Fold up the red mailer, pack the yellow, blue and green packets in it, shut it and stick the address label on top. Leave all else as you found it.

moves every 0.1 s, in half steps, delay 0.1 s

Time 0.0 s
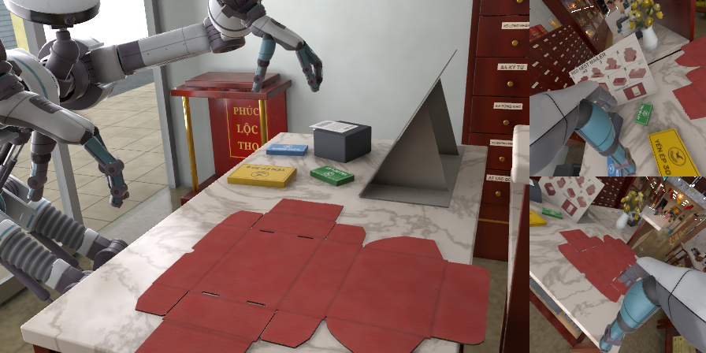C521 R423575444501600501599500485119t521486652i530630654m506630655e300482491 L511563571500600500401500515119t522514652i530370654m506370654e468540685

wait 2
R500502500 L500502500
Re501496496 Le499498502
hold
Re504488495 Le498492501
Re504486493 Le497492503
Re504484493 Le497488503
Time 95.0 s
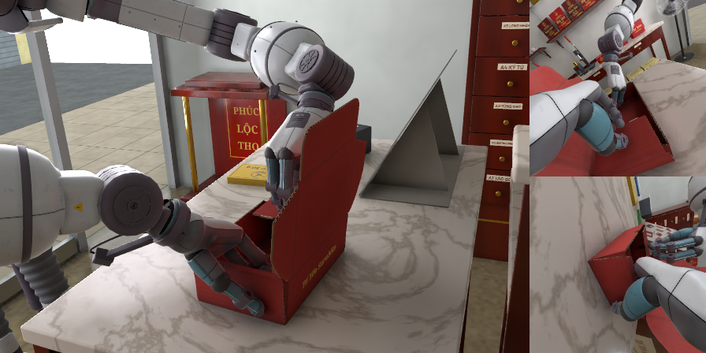C521 R493610417556576468542507591003t520549652i529574654m506572651e354537363 L505592460494599488542514590012t522472653i530440650m506439648e479532591

Rt500526489i500489496m501487494 L502508501526500488500
Rt500527488i500488495m501486493 L500506500514500494500
Ri500489496
Rt499520492i500493498m501489495
Li500499500
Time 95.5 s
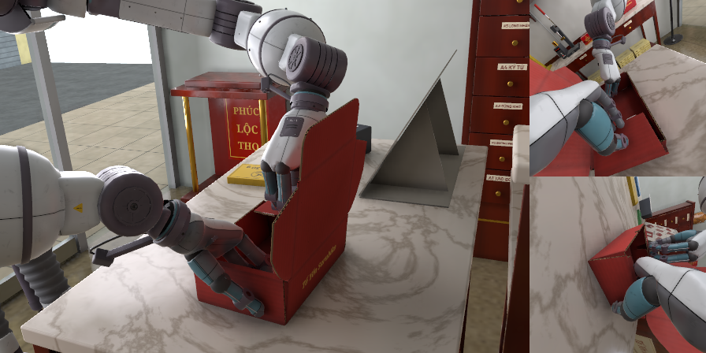C521 R493610417556576469542507591003t520549652i529574653m505571651e354537363 L505594460502600506543493590013t523473653i530441649m506439648e483526584

Rt500525489i500490497m502487494 L503500503501502498500t499490500i500477505m499481506
Rt500527488i500488496m501486493 L506500514508510494500t499494500i500470506e505482495
L510500524512514493500t499498500i500466505m500481505e508476492
Rt499524490i500491497m500487494 L511500522512508495500t499507500i500471501m500485502
Rt499519493i500494498m501489496 L509506519509502496500t499510500i500476498m500486501
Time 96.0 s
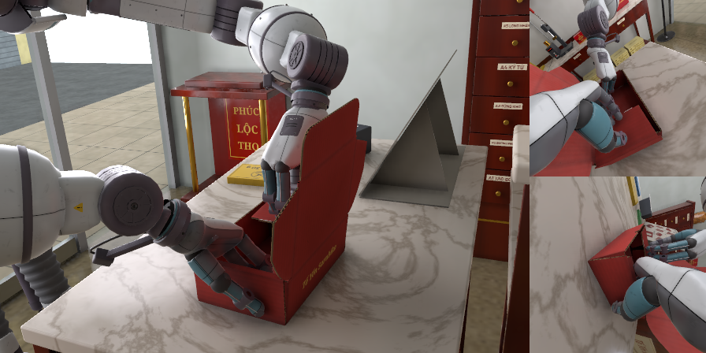C521 R493610417556576468542507591003t520549652i529574654m505571651e354537363 L507594463506599511548488587030t522468653i530414655m506421654e484523584

Rt500522491i500491497m502488494 L510504517t500510500i500481497m500488500
Rt500526489i500489496m502487493 L510508517
Rt501528488i500488496m501486493 L508522515498500501500i500498500m500495500
Rt500524490i500491497m500487494 L508536515495500505500i500512502m500496501
Rt499518493i500494498m500490496 L508548515492500506500i500515502
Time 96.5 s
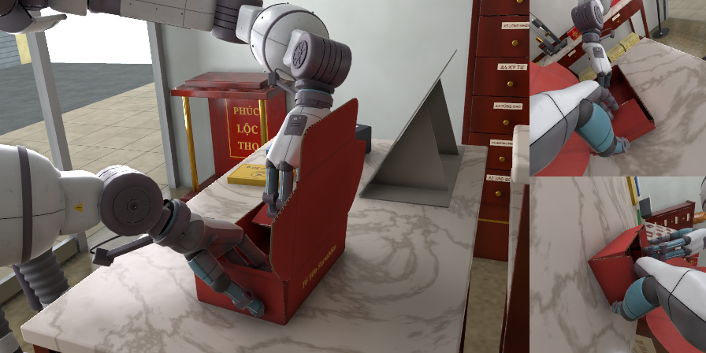C521 R493610417556576469542507591003t521549652i530574654m506571651e354537363 L509595468508599513548485586062t522479653i529388652m506405654e483523586

Rt499521492i500493498m501489495 L508554515490500506500i500513501
Rt500524490i500490497m501487494 L508552515488500507500
Rt501528488i500488496m501486493 L510542515488500507500e487526517
L510526515490498506500
L510514517493498504500m500501500
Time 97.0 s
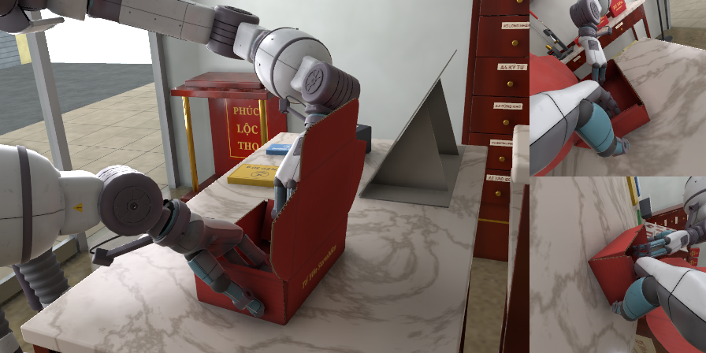C521 R493610417556576469542507591003t520549653i530574654m505571651e354537363 L511607471501600503549497587057t522480653i529403654m506402655e480532590

L511510520m500502500
L513508520i501502501
L511506520m500503499
L510506517i501503500
L510508517m500504499
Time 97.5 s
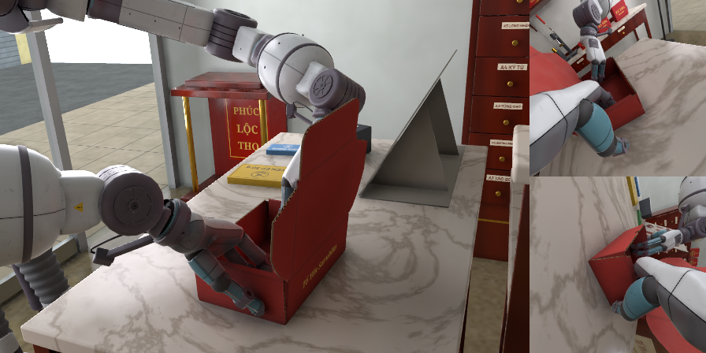C521 R493610417556576469541507591003t520549652i530574654m505571651e354537363 L514610476500600499549501587057t522480653i530402655m506402655e478534594

L510510517i500505499
L508510517m501507499
L508512515i500508500m501508499
R500502492 L509514513i500509500m501510499
L507516512i500510499m500511498
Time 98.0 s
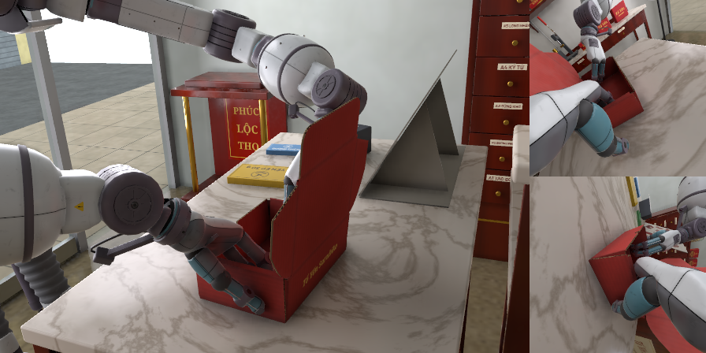C521 R493610418557576469541506591003t521551652i530575654m505573652e354537363 L515610478499600498549502587060t522480653i530400655m506399655e478534595

Ri499486495m502484492 Li500511499m500512498
Li499512499m500512498
Lm500513498
Li500512499
L508514510t500498500i500504500m500504500
L505512504505500497500t500496500i500501500m500501500
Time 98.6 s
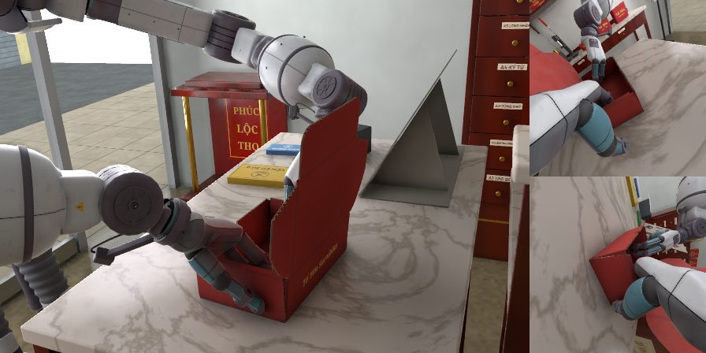C521 R493610418557576469541506591003t521551652i529576654m507573652e354537363 L515610478499600498549503587058t522480653i530402655m505401654e478535595

L504510495505502497500i500499500m501500500
L502506486504502499500t500496500
L498500483t500496500m500501500
L496498484
L496498491t499497500
